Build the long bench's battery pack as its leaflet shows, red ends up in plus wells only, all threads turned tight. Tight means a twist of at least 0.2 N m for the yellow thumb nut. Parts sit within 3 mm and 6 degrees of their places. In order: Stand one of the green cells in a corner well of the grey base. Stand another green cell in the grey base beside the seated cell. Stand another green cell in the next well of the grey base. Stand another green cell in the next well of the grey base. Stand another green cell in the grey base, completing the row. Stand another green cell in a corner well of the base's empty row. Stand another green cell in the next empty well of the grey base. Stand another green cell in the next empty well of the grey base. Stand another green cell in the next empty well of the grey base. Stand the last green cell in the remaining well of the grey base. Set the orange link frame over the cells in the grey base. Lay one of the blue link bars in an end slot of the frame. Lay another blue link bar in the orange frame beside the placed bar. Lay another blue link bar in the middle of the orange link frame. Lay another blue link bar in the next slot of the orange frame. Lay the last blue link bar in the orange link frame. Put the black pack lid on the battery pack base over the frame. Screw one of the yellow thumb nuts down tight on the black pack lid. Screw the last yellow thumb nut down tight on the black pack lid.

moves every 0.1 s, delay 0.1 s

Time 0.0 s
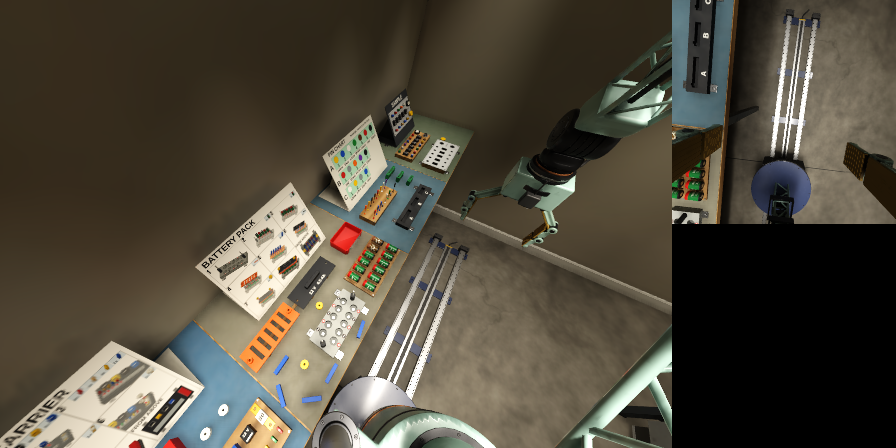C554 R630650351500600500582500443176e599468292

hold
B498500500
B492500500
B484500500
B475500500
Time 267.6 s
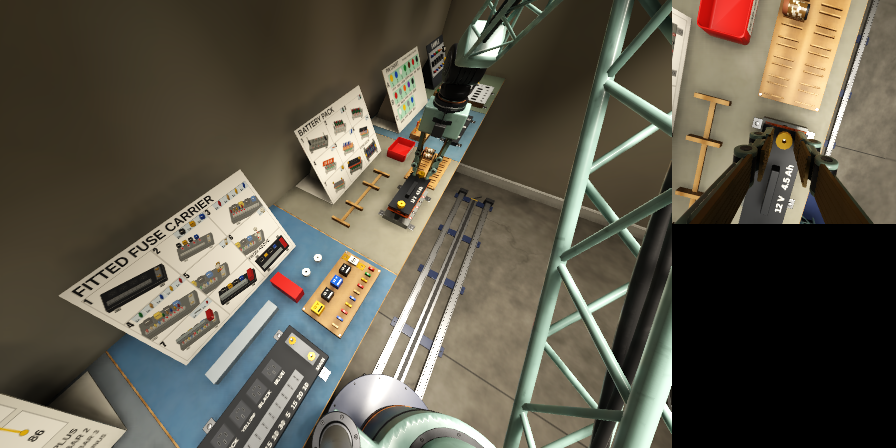C554 R584638411500600500595500468034e570481318

R500500500500461500500
R500500500500461500500
R500500500500461500500
R500500500500461500500
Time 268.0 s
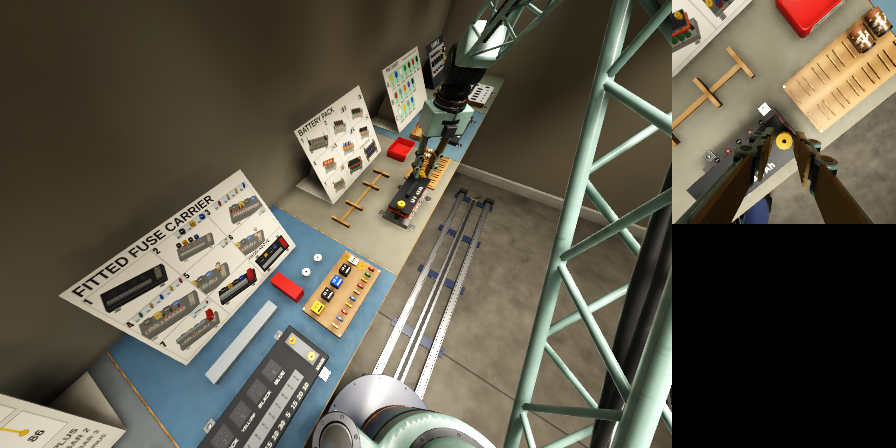C554 R584638411500600500596500528034e570481318

R500500500500461500500
R500500500500461500500
R500500500500461500500
R500500500501461500500
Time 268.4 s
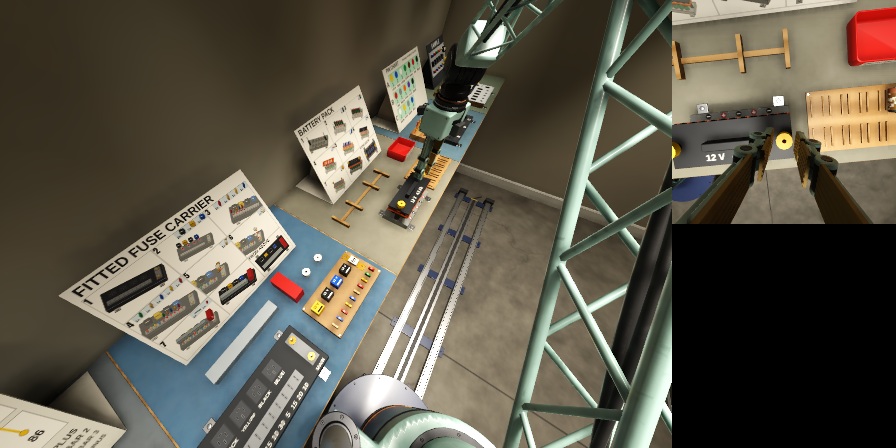C554 R584638411500600500563501577034e570481319

R500500500501461500500
R501500500500461499500
R500500500500461499500
R500500500500461500500
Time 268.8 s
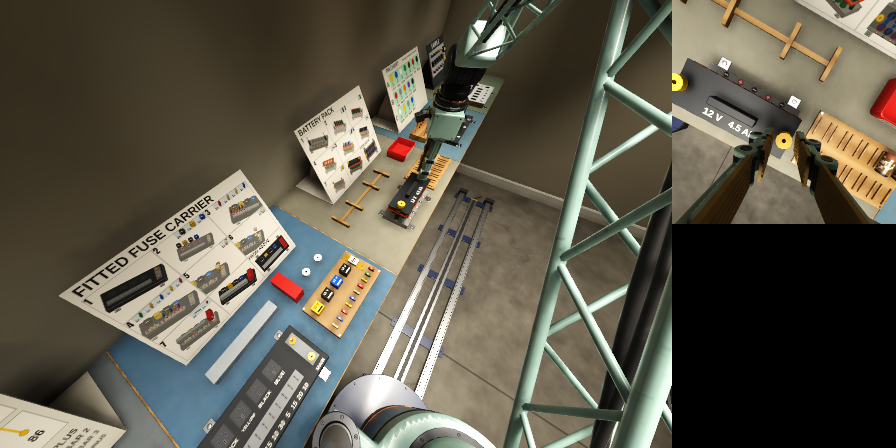C554 R584638411500600500508500600035e570481318

R500499500500461500500
R500500500500461500500
R500500500500461500500
R500500500500461500500
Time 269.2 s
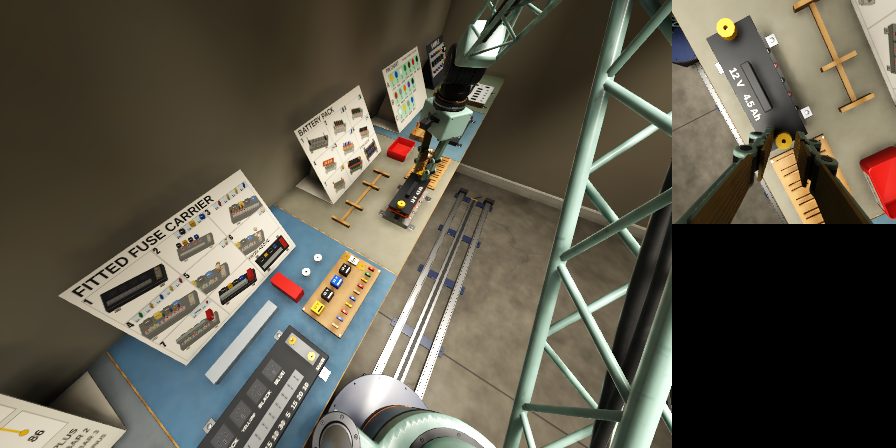C554 R584637411500600500450500587034e570481318

R500500500500461500500
R500500500500461500500
R500500500500464500500
R500500500500478500500
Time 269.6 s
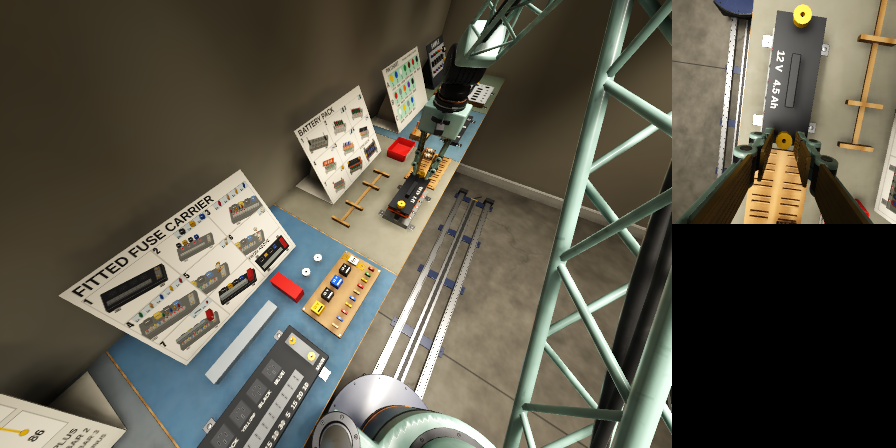C554 R584638411500600500410500545034e570481318

R500500500500492500500
hold
hold
R500500500500504500480
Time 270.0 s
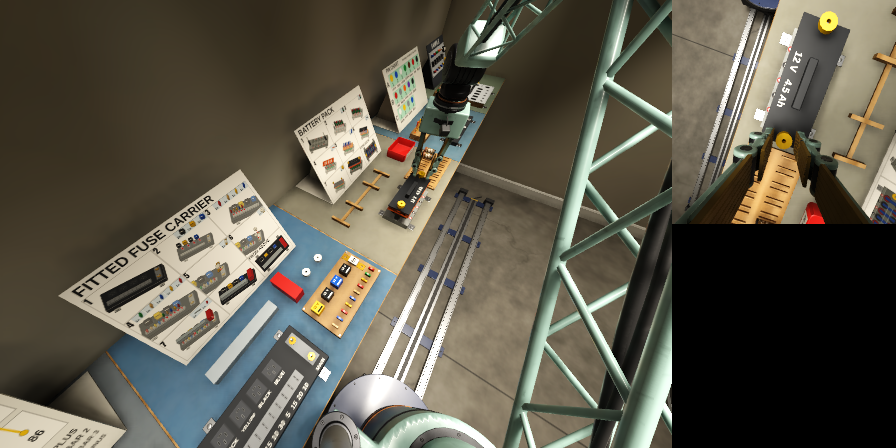C554 R584638411500600500407500538035e570481318

R500500500500510500500
R500500500500522500500
R500500500500533500500
R500500500500538500500
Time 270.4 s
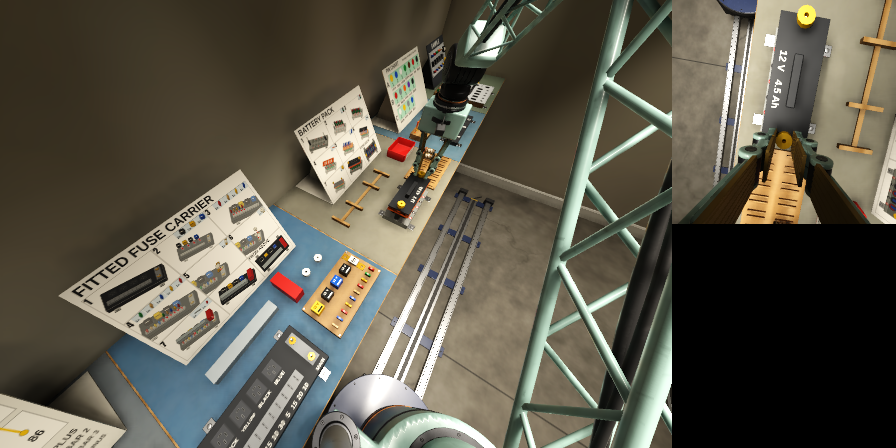C554 R584638411500600500424500565025e570481318

R500500500500539500500
R500500500500540500500
R500500500500540500500
R500500500500539500500
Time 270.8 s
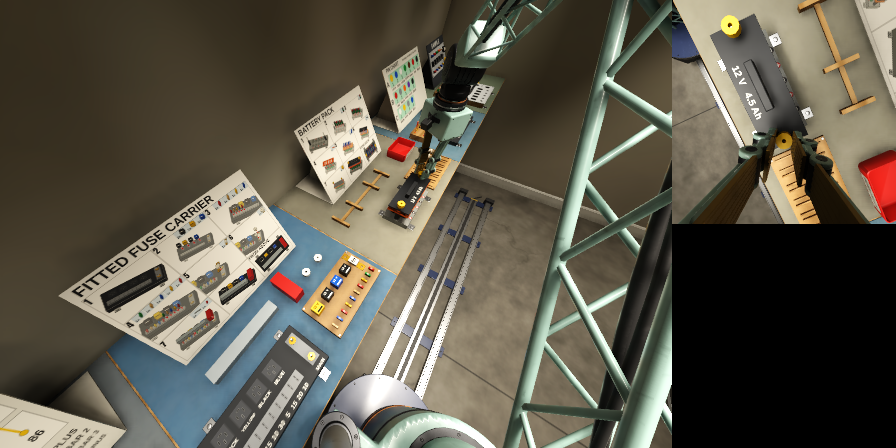C554 R584638411500600500475500597025e570481318

R500500500500539500500
R500500500500539500500
R500500500500539500500
R500500500500539500500
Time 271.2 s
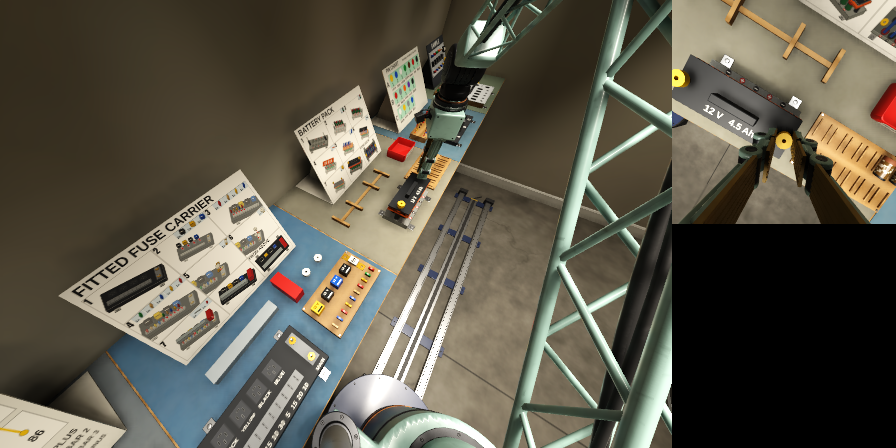C554 R584638411500600500534500594025e570481318

R500500500500539500500
R500500500500539500500
R500500500500539500500
R500500500500540500500
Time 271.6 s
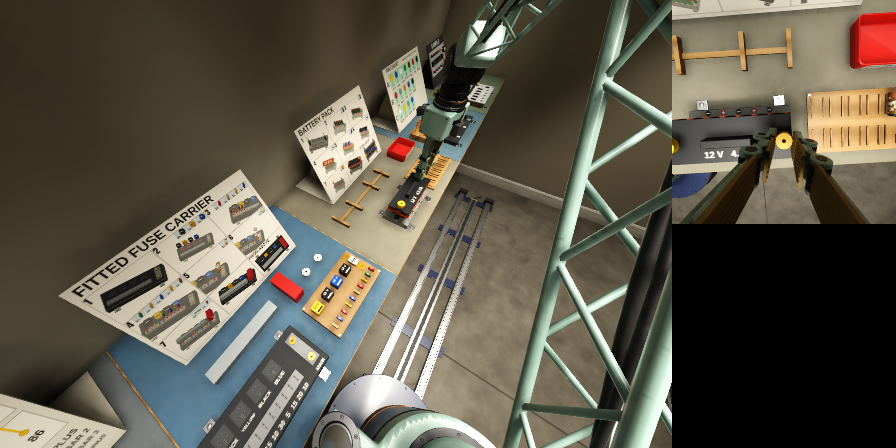C554 R584638411500600500581500558025e570481318

R500500500500540500500
R500500500500539500500
R500500500500539500500
R500500500500539500500
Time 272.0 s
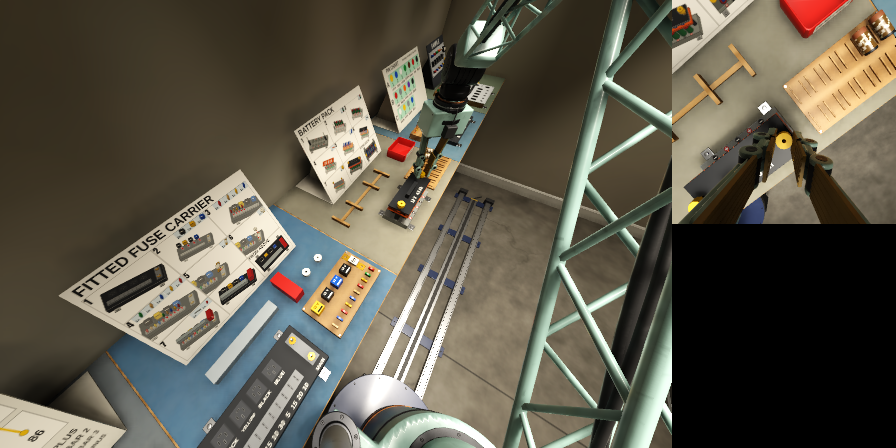C554 R584638411500600500600500501025e570481318

R500500500500539500500
R500500500500539500500
R500500500500539500500
R500500500500539500500
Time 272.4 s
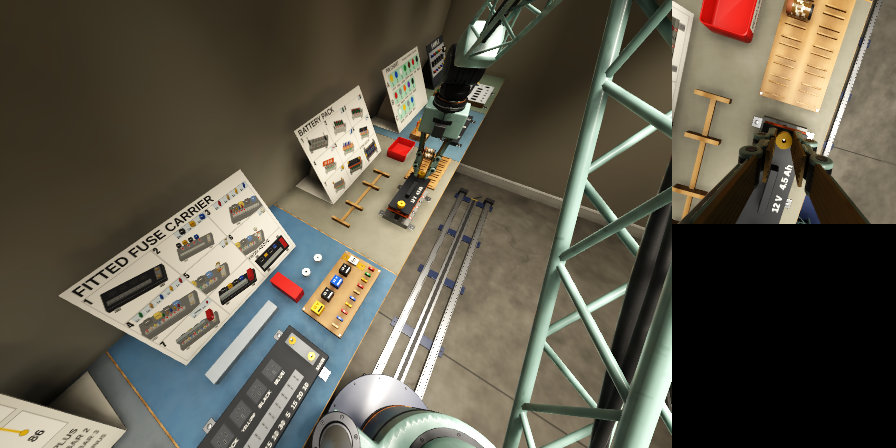C554 R584638411500600500583500444025e570481318

R500500500500539500500
R500500500500539500500
R500500500500539500500
R500500500500539500500
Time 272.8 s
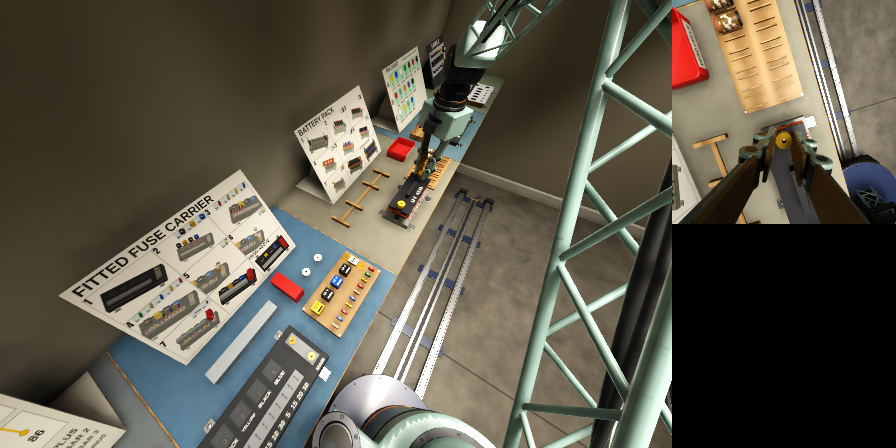C554 R584638411500600500536500407025e570481319

R500500500500539500500
R500500500500540500500
R500500500500539500500
R500500500500539500500
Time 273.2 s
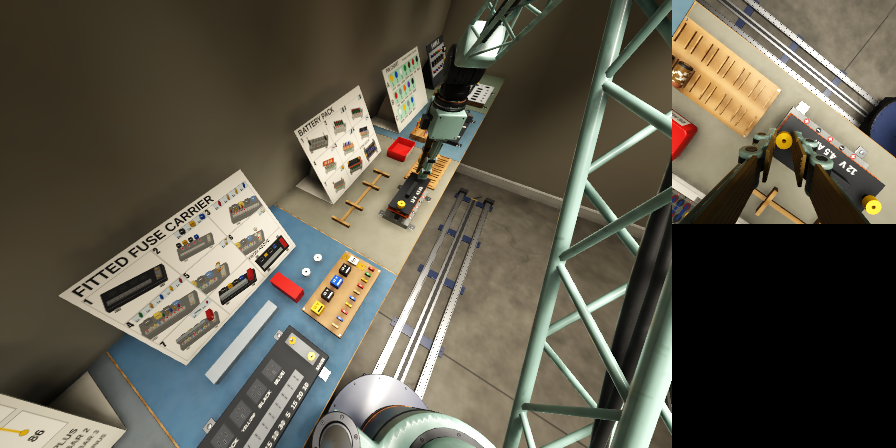C554 R584638411500600500477500403025e570481319

R500500500500539500500
R500500500500539500500
R500500500500539500500
R500500500500539500500
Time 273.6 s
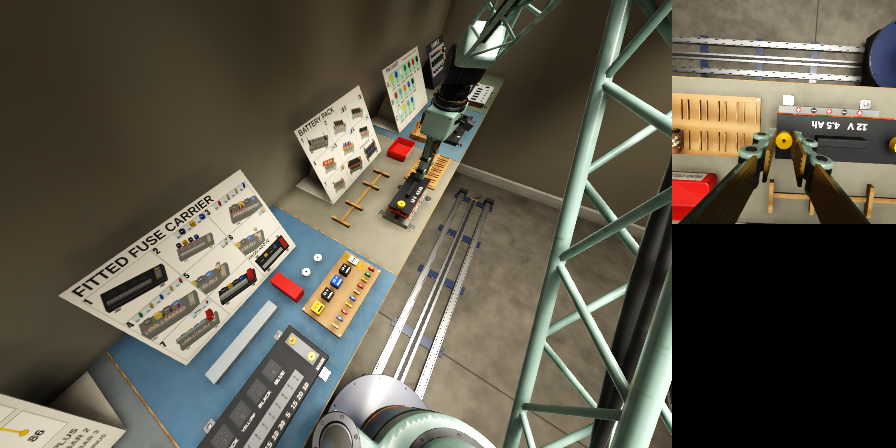C554 R584638411500600500426500433025e570481319

R500500500500539500500
R500500500500540500500
R500500500500537500500
R500500500500523500500
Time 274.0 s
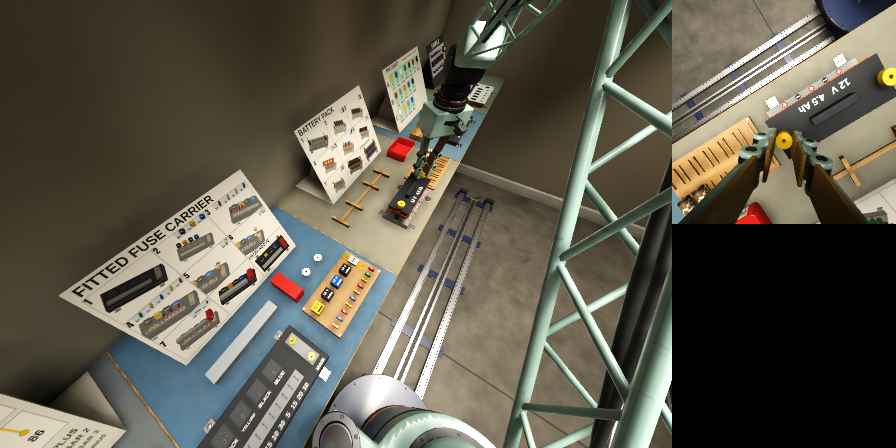C554 R584638411500600500401500486025e570481319

hold
hold
hold
R500500500500496500510
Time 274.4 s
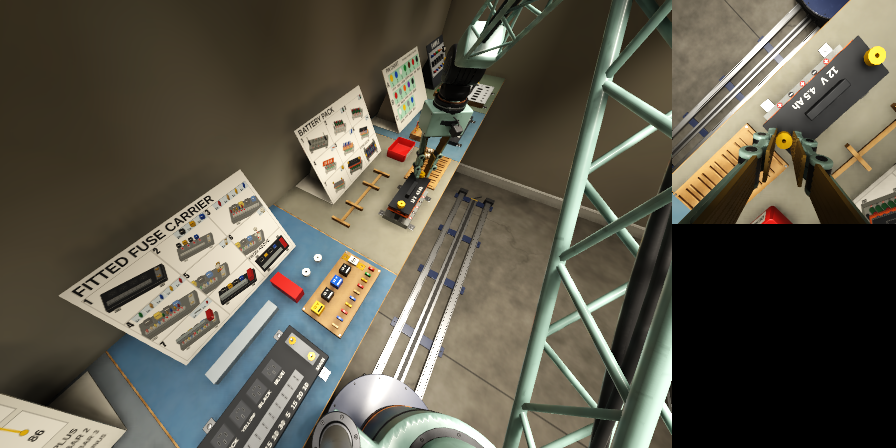C554 R584638411500600500400500492025e570481319

R500500500500491500509
R500500500500479500500
R500500500500467500500
R500500500500461500500
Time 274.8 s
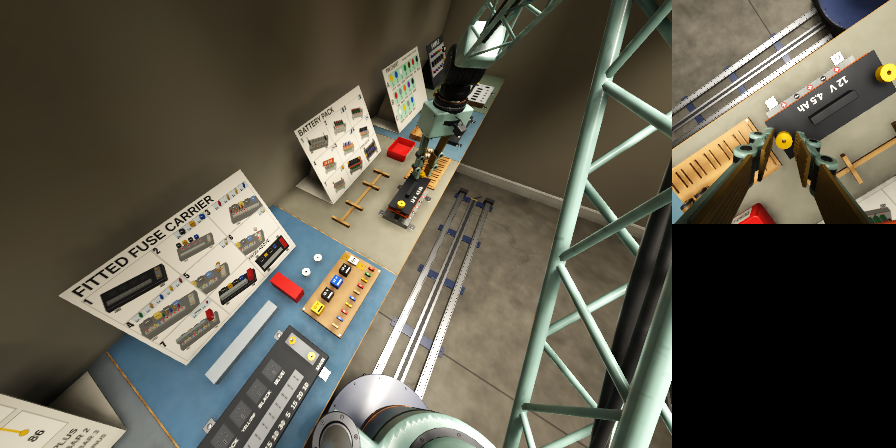C554 R584638411500600500407500462034e570481319

R500500500500460500500
R500500500500461500500
R500500500500461500500
R500500500500461500500
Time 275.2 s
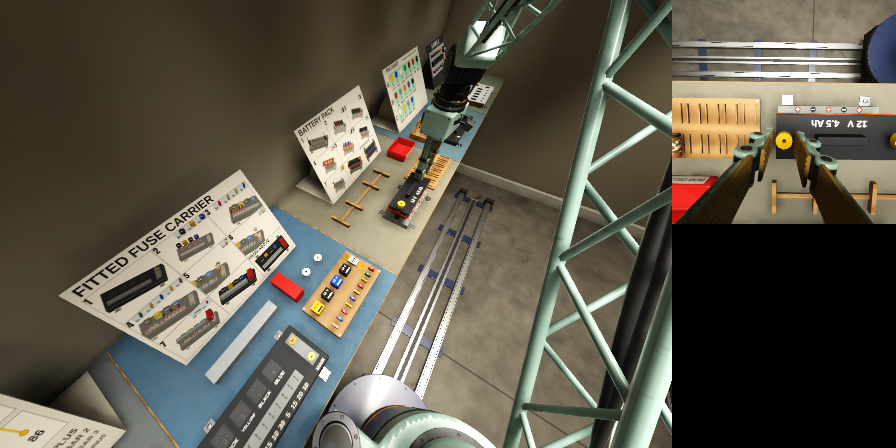C554 R584638411500600500446500416034e570481319

R500500500500461500500
R500500500500461500500
R500500500500461500500
R500500500500461500500
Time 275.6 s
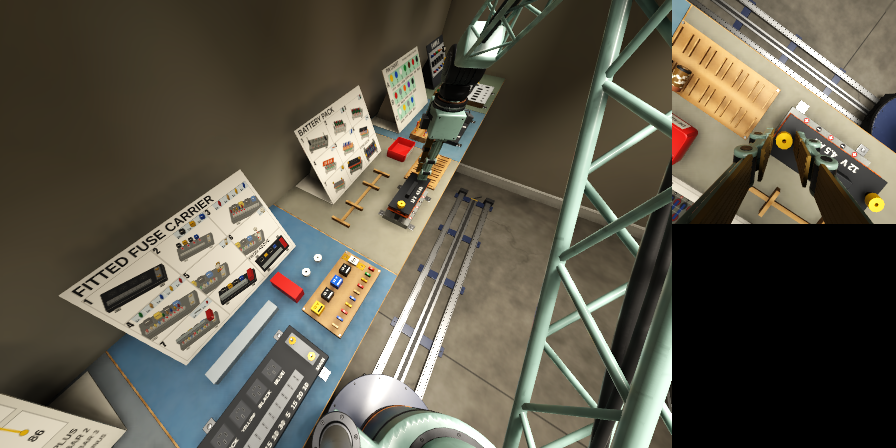C554 R584638411500600500503500400034e570481319

R500500500500461500500
R500500500500461500500
R500500500500461500500
R500500500500461500500
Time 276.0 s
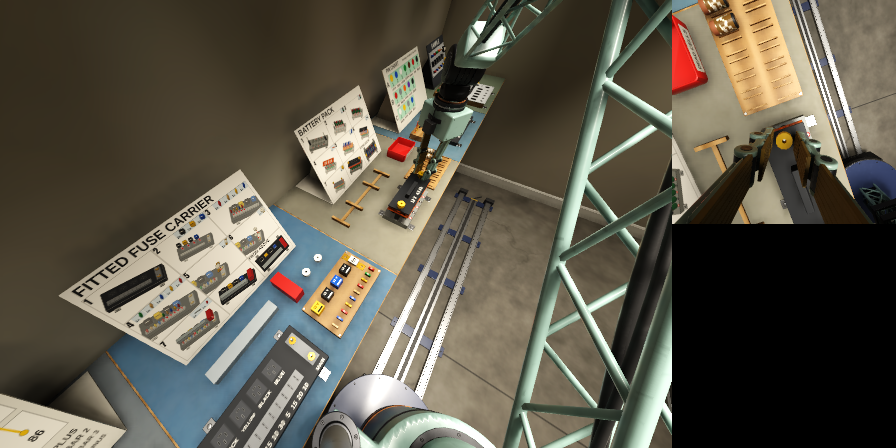C554 R584638411500600500559500420034e570481318

R500500500500461500500
R500500500500461500500
R500500500500461500500
R500500500500461500500
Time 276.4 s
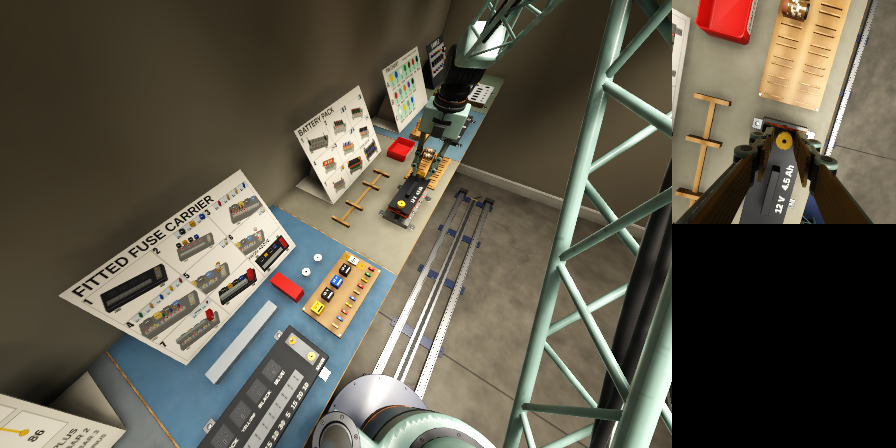C554 R584638411500600500595500468034e570481319

R500500500500461500500
R500500500500460500500
R500500500500461500500
R500500500500461500500
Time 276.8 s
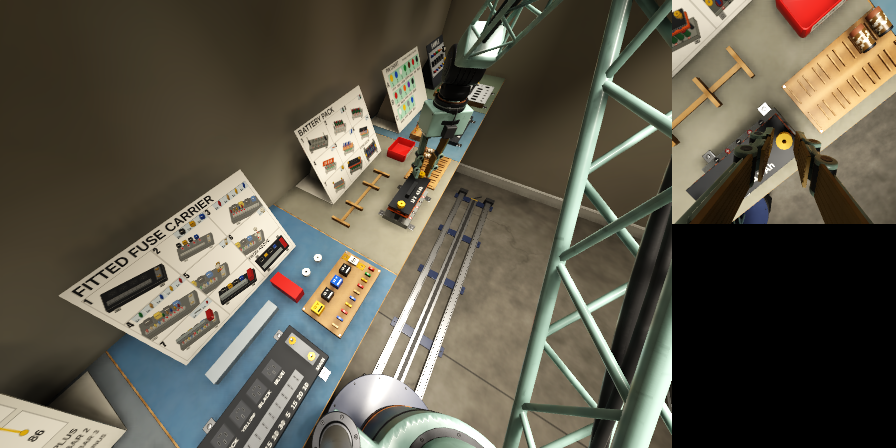C554 R584638411500600500596500527034e570481319

R500500500500461500500
R500500500500461500500
R500500500501461500500
R500500500501461500500
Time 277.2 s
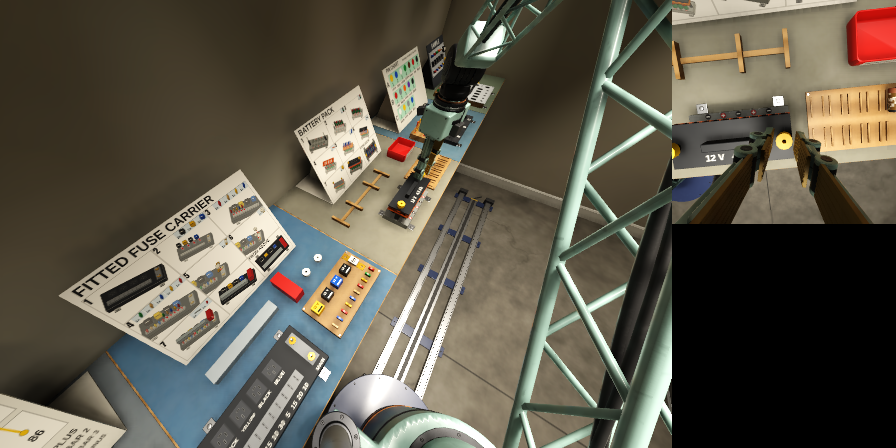C554 R584638411500600500564500577034e570481318

R501499500500461500500
R500500500500460500500
R500500500500460500500
R500500500500461500500
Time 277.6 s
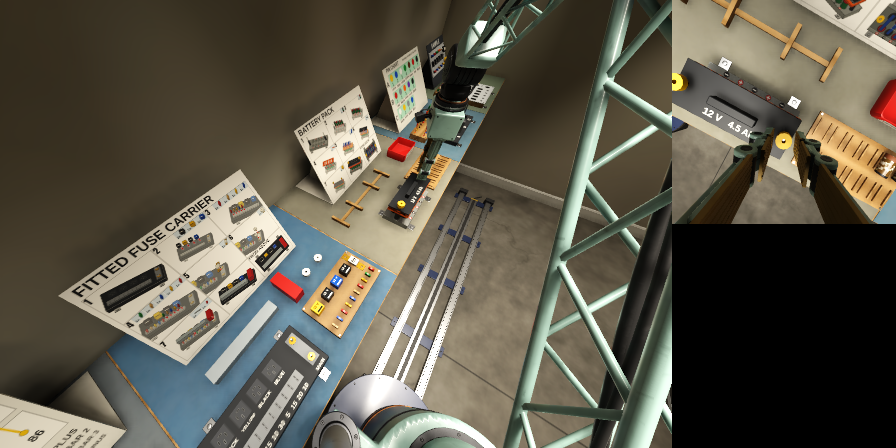C554 R584638411499600500508500600034e570481318

R500500500500461500500
R500500500500461500500
R500500500500461500500
R500500500501461500500
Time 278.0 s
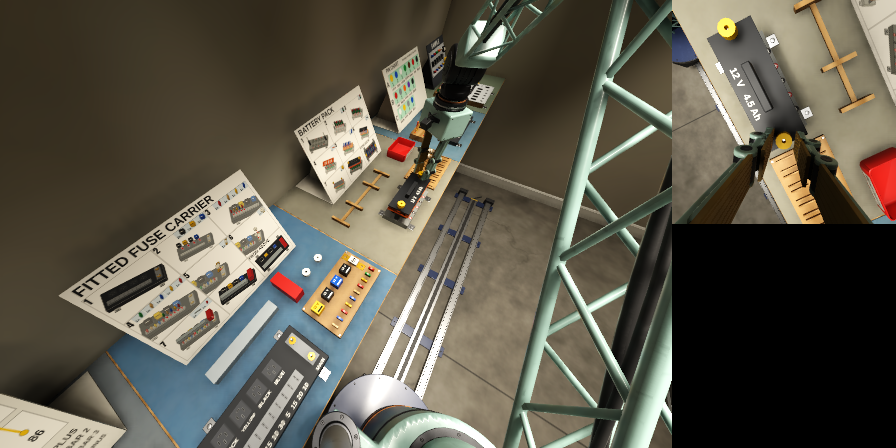C554 R584638411500600500450500586034e570481319

R500500500501461500500
R500500500500461500500
R500501500500464499500
R500500500500478500500
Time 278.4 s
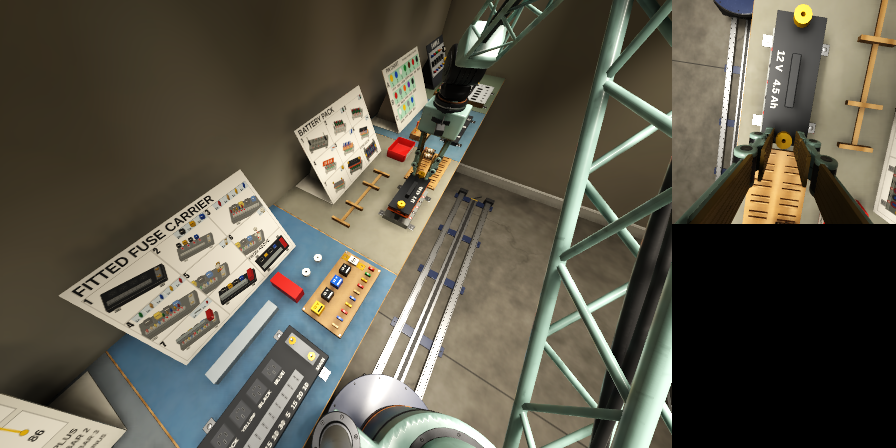C554 R584638411500600500410500544034e570481318

R500499500500493500500
hold
hold
R500500500500503500480
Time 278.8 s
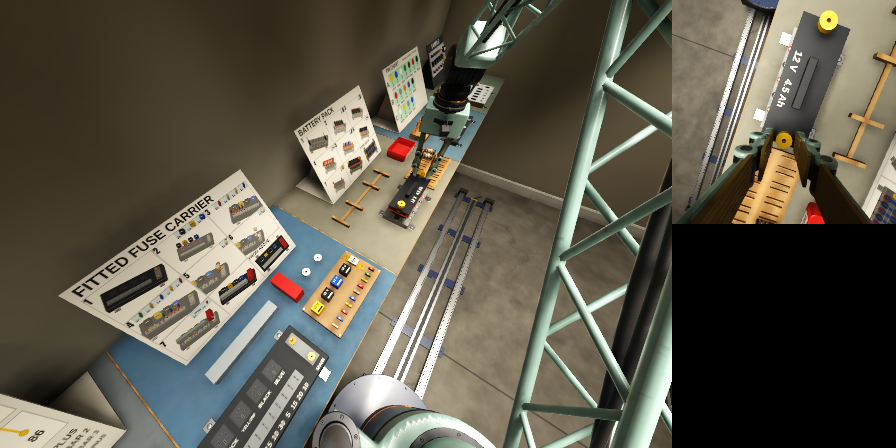C554 R584638411500600500408500538034e570481319

R500500500500509500500
R500500500500522500500
R500500500500533500500
R500500500500538500500
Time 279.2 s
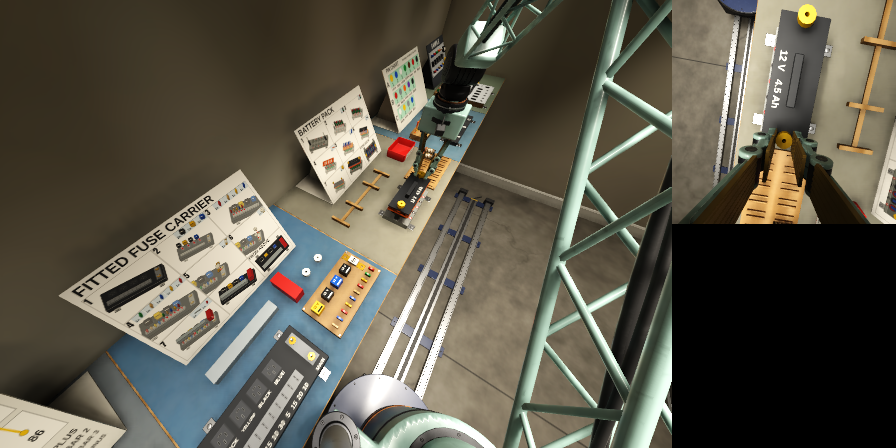C554 R584638411500600500424500565025e570481318

R500500500500539500500
R500500500500540500500
R500500500500540500500
R500500500500539500500
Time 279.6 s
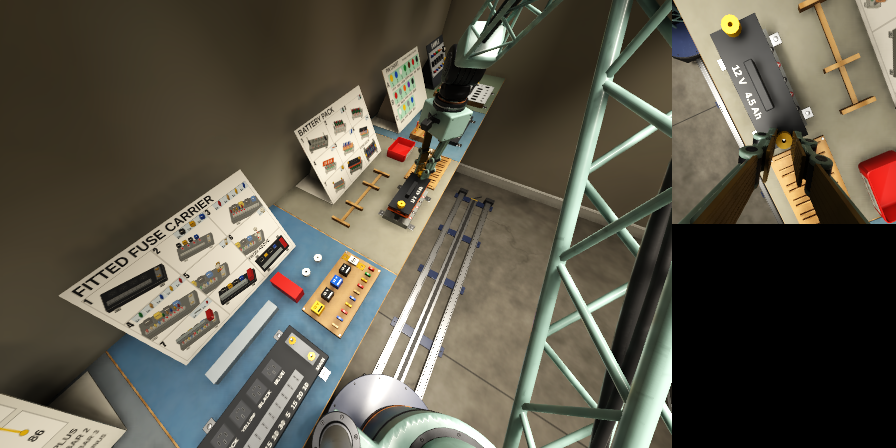C554 R584638411500600500475500597024e570481318

R500500500500539500500
R500500500500539500500
R500500500500539500500
R500500500500539501500
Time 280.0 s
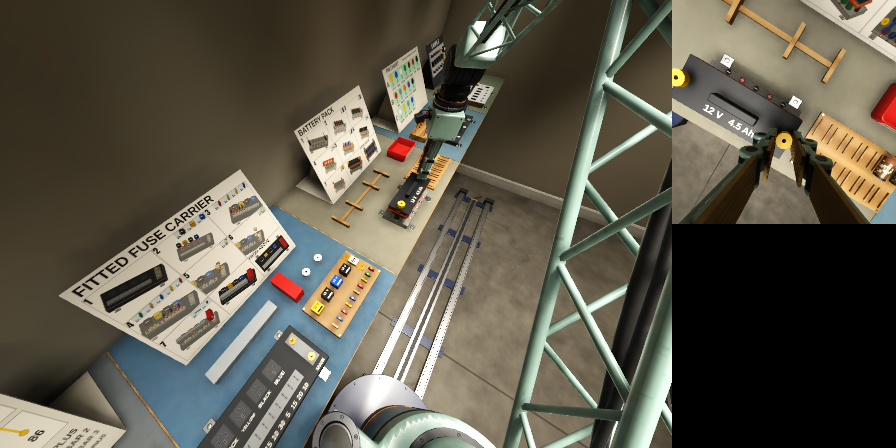C554 R584638411500600500534500594024e570481318

R500500500500539501500
R500500500500539500500
R500500501499539500500
R500500501500539500500
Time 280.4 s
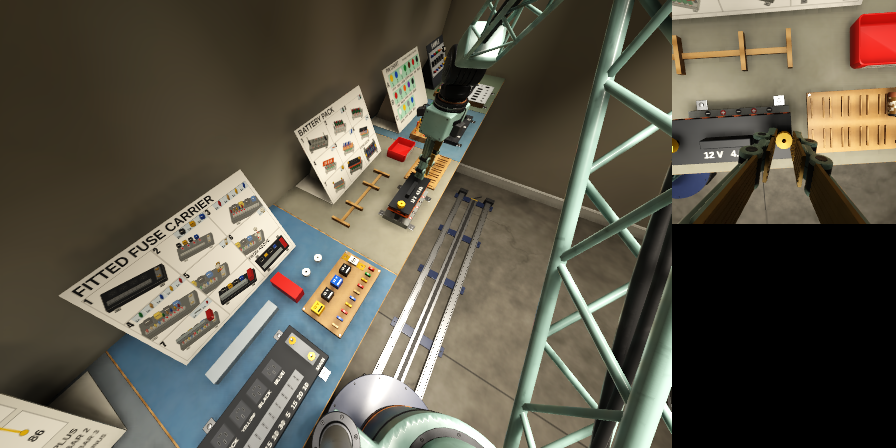C554 R584638411500600500581500558024e570481319

R500500501501539500500
R500500501501539500500
R500500501500539500500
R500500501500539500500
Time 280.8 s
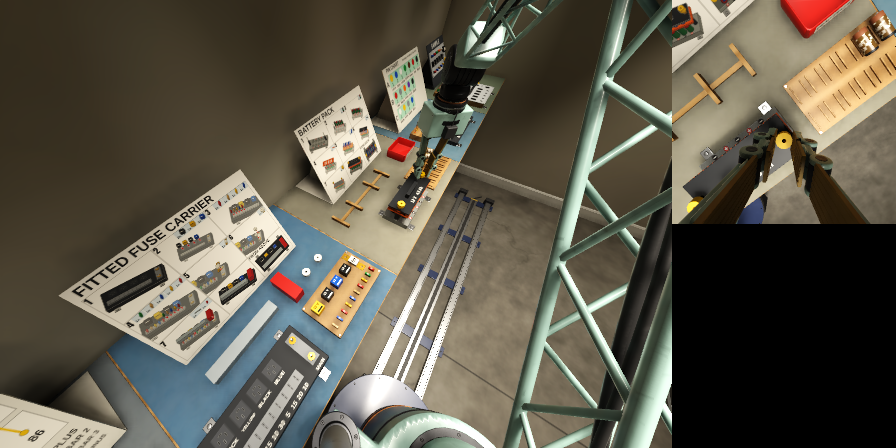C554 R584638411500600500600500502024e570481319

R500500501500540500500
R500500501500539500500
R500500501500539500500
R500500501501539500500
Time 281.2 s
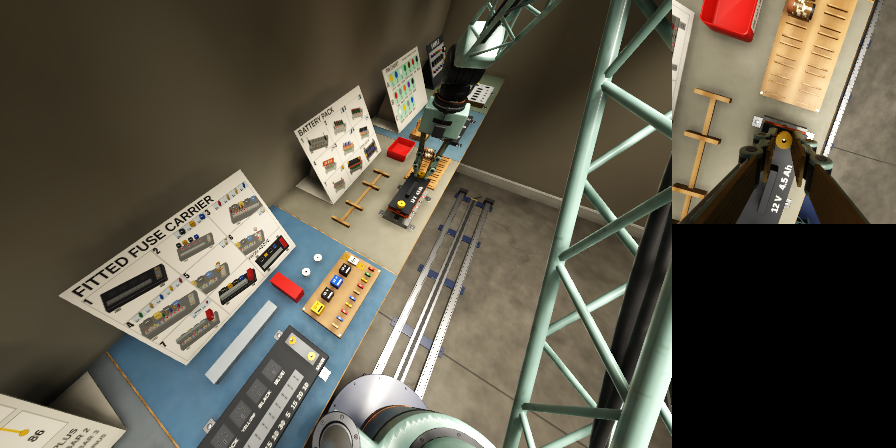C554 R584638411500600500583500445024e570481319

R500500501500539500500
R500500501500540500500
R501500500500540500500
R501500500501539500500
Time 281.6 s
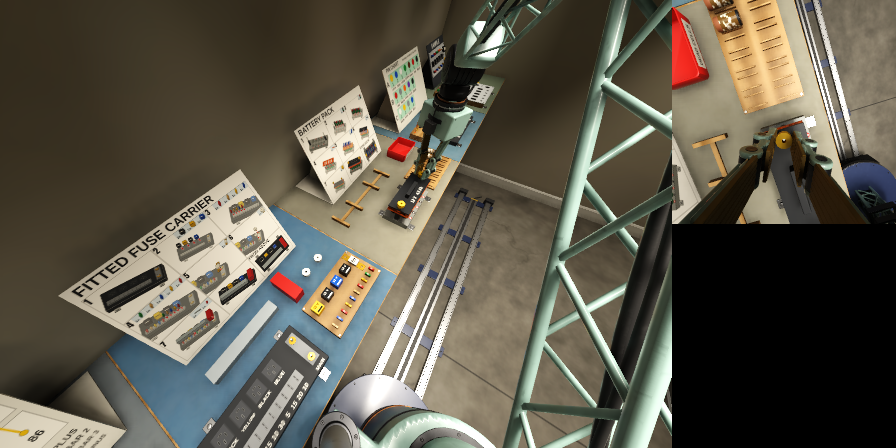C554 R584638411500600500537500407024e570481319

R501500500501539500500
R500500500500539500500
R500500500500539500500
R500500500500539500500
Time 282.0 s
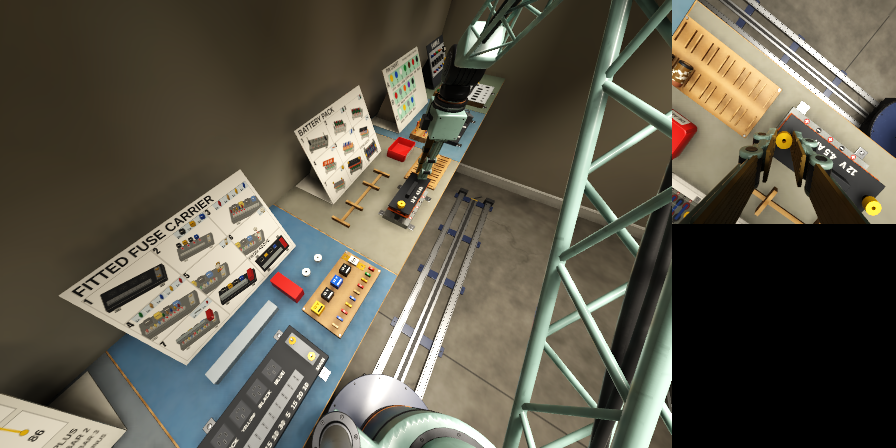C554 R584638411500600500478500403024e570481319

R501500500500539500500
R501500500500539500500
R501500500500539500500
R500500500500539500500
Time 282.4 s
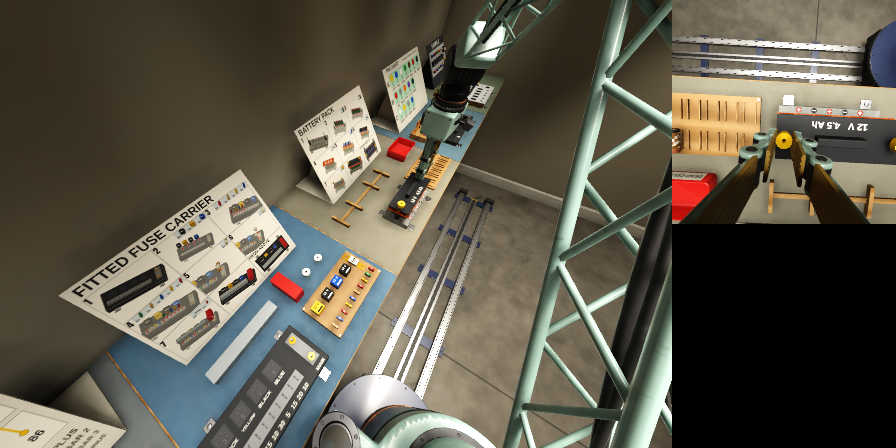C554 R584638411500600500426500433024e570481319

R500500500500539500500
R500500500500539500500
R500500500500537500500
R500500500500523500500
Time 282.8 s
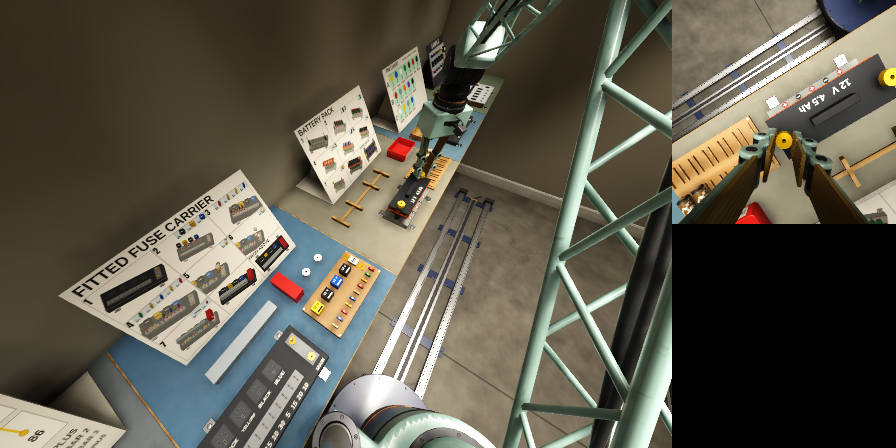C554 R584638411500600500401500485024e570481319

hold
hold
hold
R500500500500497501510
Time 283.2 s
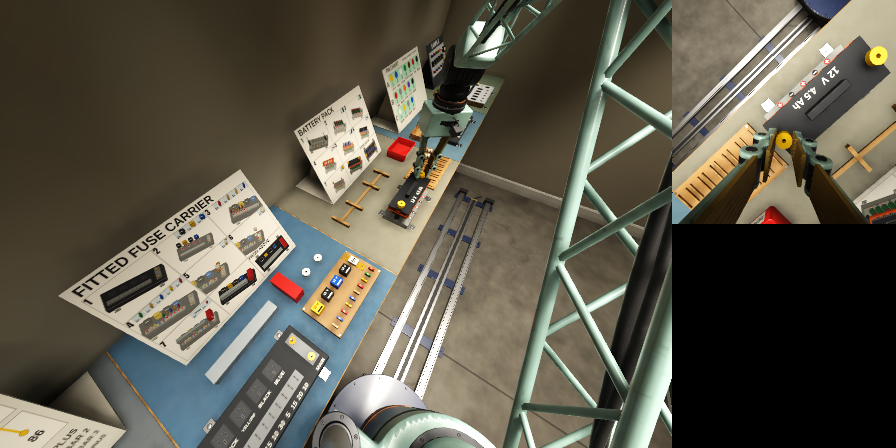C554 R584638411500600500400500492024e570481319

R500500500500491501500
R500500500500478500500
R500500500500466500500
R500500500500461500500
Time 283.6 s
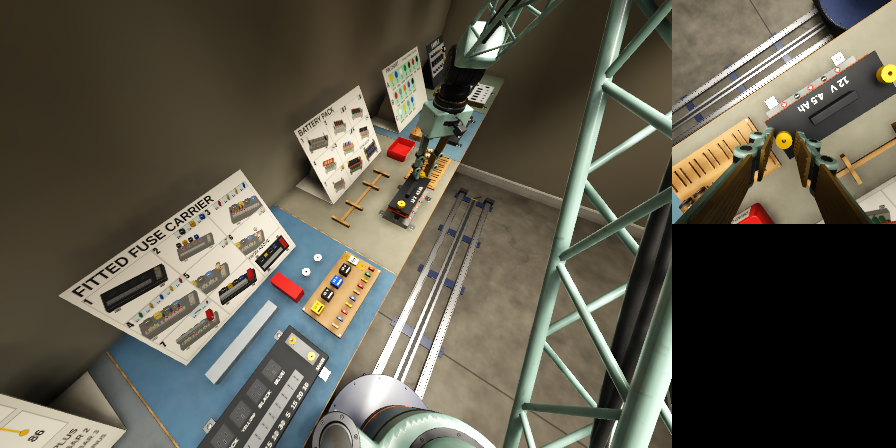C554 R584638411500600500408500461034e570481319

R501500500500460500500
R500500500500459500500
R500500500500460500500
R500500500500460500500
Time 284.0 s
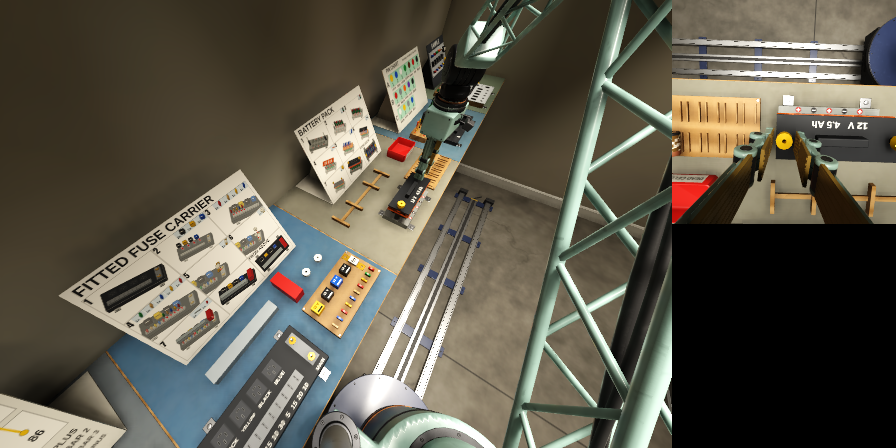C554 R584638411500600500448500415034e570481319

R500500500500460500500
R500500500500460500500
R500500500500460500500
R500500500500460500500
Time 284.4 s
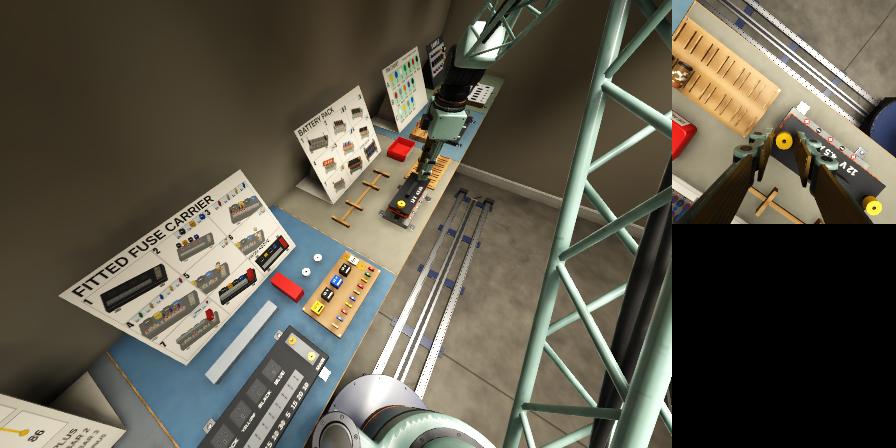C554 R584638411500600500507500400034e570481319

R500500500500460500500
R500500500500460500500
R500500500500460500500
R500500500500460500500
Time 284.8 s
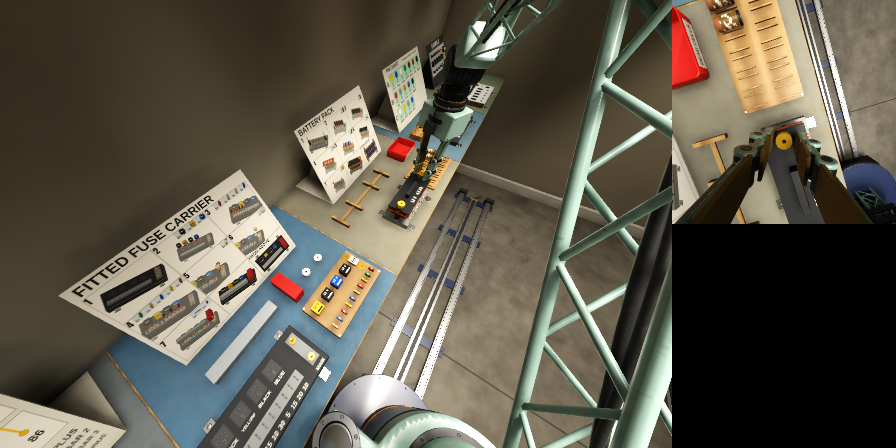C554 R584638411500600500564500423034e570481319

R500500500500460500500
R500500500500460500500
R500500500500460500500
R500500500500460500500
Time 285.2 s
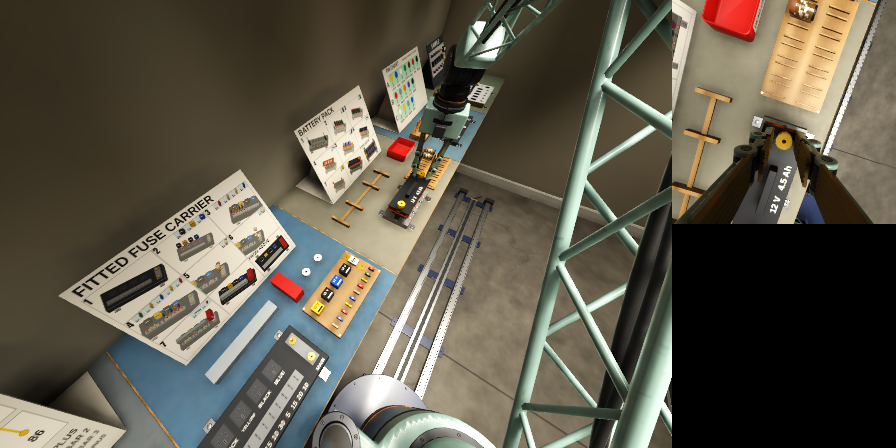C554 R584638411500600500597500474034e570481319

R500500500500460500500
R500500500500460500500
R500500500500460500500
R500500500500460500500
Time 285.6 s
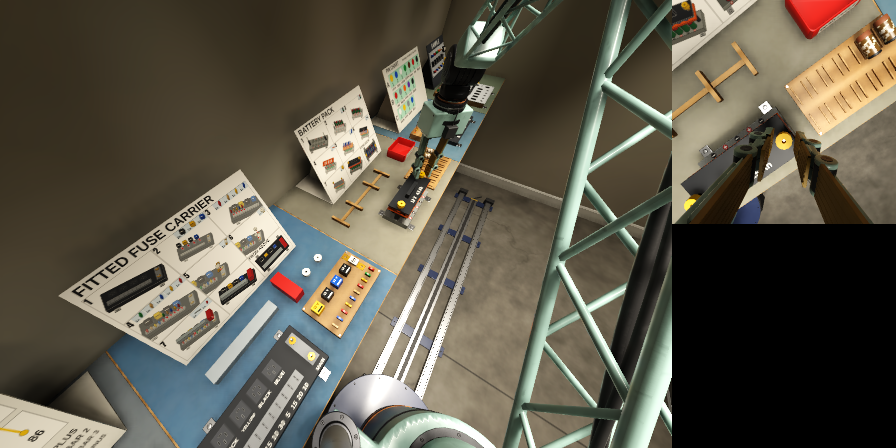C554 R584638411500600500594500535034e570481319

R500500500500460500500
R500500500500460500500
R500500500500460500500
R500500500500460500500
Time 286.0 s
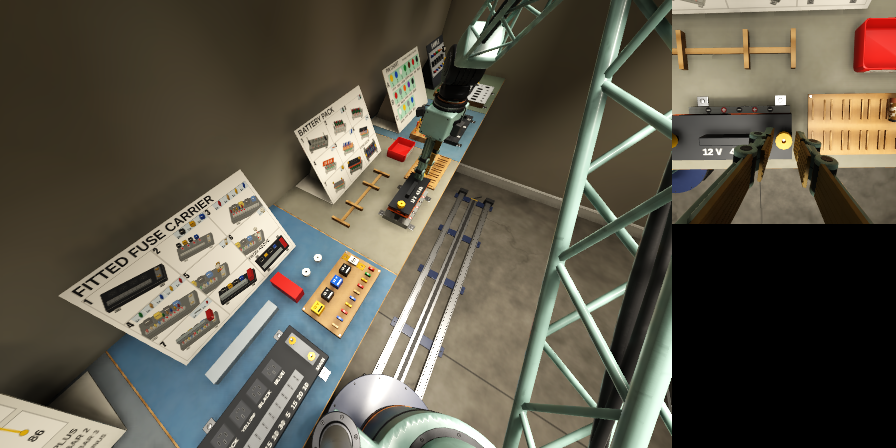C554 R584638411500600500556500583034e570481319

R500500500500460500500
R500500500500460500500
R500500500500463500500
R500500500500477500500
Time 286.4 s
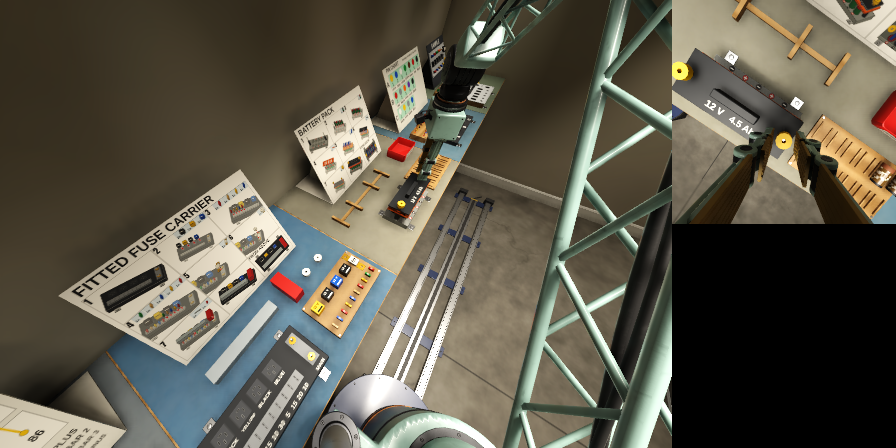C554 R584638411500600500499500600034e570481319

hold
hold
hold
R500500500500503500480
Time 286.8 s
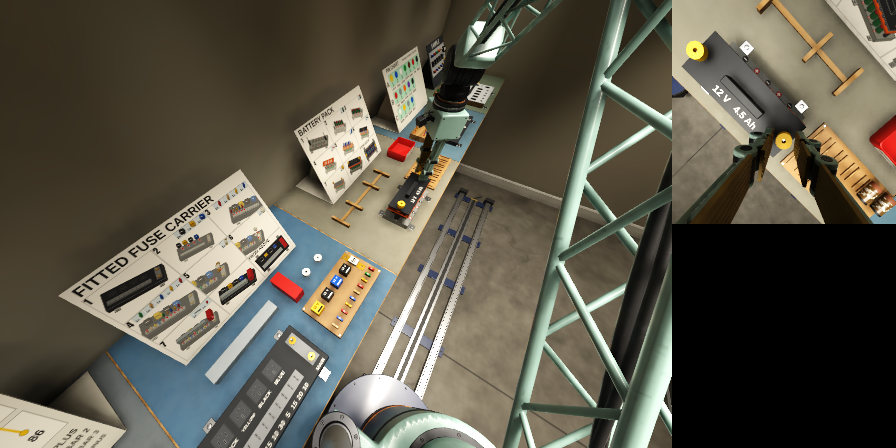C554 R584638411500600500493500600034e570481319

R500500500500509500500
R500500500500521500500
R500500500500531500500
R500500500500536500500
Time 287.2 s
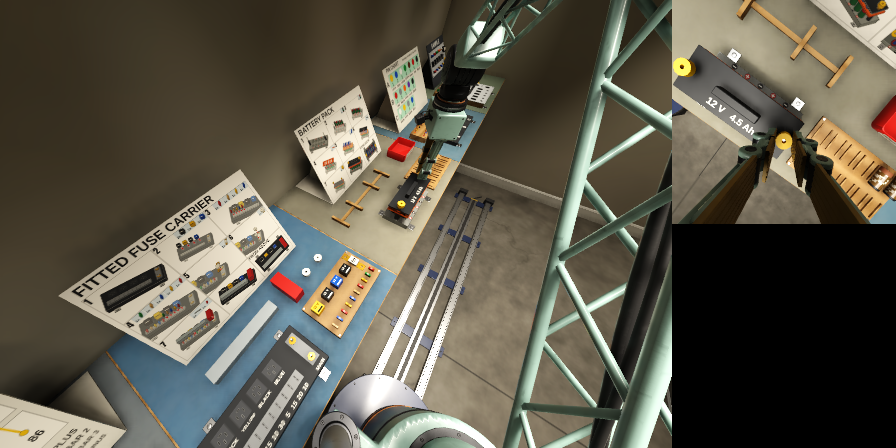C554 R584638411500600500522500598025e570481319

R500500500500537500500
R500500500500537500500
R500500500500537500500
R500500500500537500500
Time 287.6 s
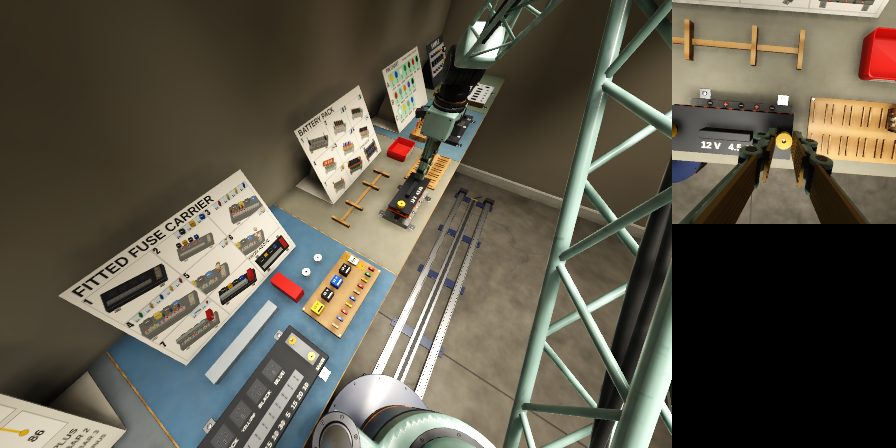C554 R584638411500600500571500570025e570481319

R500500500500537500500
R500500500500536500500
R500500500500536500500
R500500500500537500500
